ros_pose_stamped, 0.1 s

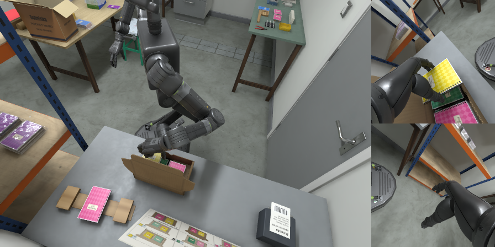R 227 -340 862, 5 -3 -100, 64 77 1, 95, tips 15 -8 124, 24 102 125, 7 102 125, -10 40 66, -21 39 60. L 113 481 922, 5 4 -100, -85 53 -2, 83, tips 15 4 125, 24 -94 126, 6 -94 125, -11 -43 56, -22 -42 51. Base. Camera 139 907 1689, -22 -58 -79, -96 26 8
right_pose: {position: {x: 0.2268, y: -0.3402, z: 0.8617}, orientation: {x: 0.340, y: 0.940, z: -0.007, w: 0.028}}
right_gripper: {position: 0.0954}
right_thumb: {thumb_x: 0.0146, thumb_y: -0.0084, thumb_z: 0.1241}
right_index: {index_x: 0.0240, index_y: 0.1019, index_z: 0.1254}
right_middle: {middle_x: 0.0065, middle_y: 0.1019, middle_z: 0.1251}
right_ring: {ring_x: -0.0098, ring_y: 0.0404, ring_z: 0.0661}
right_little: {little_x: -0.0213, little_y: 0.0393, little_z: 0.0595}
left_pose: {position: {x: 0.1128, y: 0.4811, z: 0.9223}, orientation: {x: -0.484, y: 0.874, z: 0.005, w: 0.030}}
left_gripper: {position: 0.0833}
left_thumb: {thumb_x: 0.0148, thumb_y: 0.0039, thumb_z: 0.1252}
left_index: {index_x: 0.0239, index_y: -0.0944, index_z: 0.1259}
left_middle: {middle_x: 0.0064, middle_y: -0.0945, middle_z: 0.1254}
left_ring: {ring_x: -0.0105, ring_y: -0.0432, ring_z: 0.0556}
left_little: {little_x: -0.0223, little_y: -0.0422, little_z: 0.0507}
base: {forward: 0.0000, left: 0.0000, turn_left: 0.000}

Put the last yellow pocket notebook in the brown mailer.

right_pose: {position: {x: 0.2266, y: -0.3402, z: 0.8617}, orientation: {x: 0.340, y: 0.940, z: -0.007, w: 0.029}}
right_gripper: {position: 0.0949}
right_thumb: {thumb_x: 0.0147, thumb_y: -0.0086, thumb_z: 0.1244}
right_middle: {middle_x: 0.0065, middle_y: 0.1025, middle_z: 0.1246}
right_little: {little_x: -0.0208, little_y: 0.0385, little_z: 0.0589}
left_pose: {position: {x: 0.0609, y: 0.5201, z: 0.9212}, orientation: {x: -0.481, y: 0.876, z: 0.010, w: 0.028}}
left_gripper: {position: 0.0688}
left_thumb: {thumb_x: 0.0149, thumb_y: -0.0113, thumb_z: 0.1275}
left_index: {index_x: 0.0232, index_y: -0.0879, index_z: 0.1266}
left_middle: {middle_x: 0.0063, middle_y: -0.0860, middle_z: 0.1252}
left_ring: {ring_x: -0.0103, ring_y: -0.0426, ring_z: 0.0558}
left_little: {little_x: -0.0216, little_y: -0.0413, little_z: 0.0511}
